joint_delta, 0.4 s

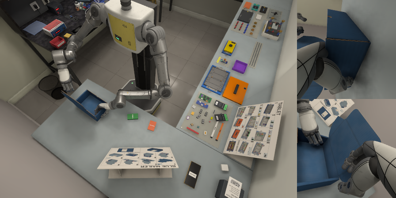R joints 25 41 -28 126 47 -72 3, 583 -158 182, 17 5 -98, 61 78 15, 32, tips 15 27 134, 25 75 136, 6 75 135, -11 75 131. L joints 17 34 -47 108 27 -33 -45, 604 93 21, 71 -5 -70, -2 100 -10, 4, tips 17 -41 132, 25 -61 133, 7 -62 135, -12 -64 132. Torso joints 809. Base. Camera 753 657 1092, -40 -28 -87, -57 82 0

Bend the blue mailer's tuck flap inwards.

R539479610423633449691499t500501500i500500500m500500500r500500500 L481481504471461540477496t502476490i498511495m499509496r500505498 T499 B500500500
